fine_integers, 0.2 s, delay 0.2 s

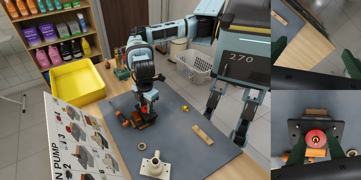R 500 -344 87, 1 0 -100, 25 97 0, 39. L 418 111 359, 0 0 -100, 0 100 0, 110. Base. Camera 909 -84 620, -60 -45 -66, -54 84 -8
49993,-34440,8722,3883,31098,-43,3890,41807,11090,35888,-23,31408,-5,11000,0,0,0

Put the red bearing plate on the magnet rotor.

49980,-34443,8285,3883,31088,-27,2893,41799,11115,35895,-25,31412,-8,11000,8,10,-2
